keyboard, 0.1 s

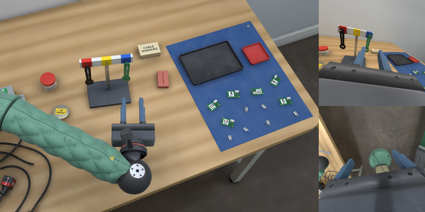R 195 820 43, 0 100 0, 46 0 -89, 110. L 3 957 523, -5 1 100, 100 1 5, 35. Camera 1113, 7 88 47, 100 -8 0

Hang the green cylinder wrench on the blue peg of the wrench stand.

-
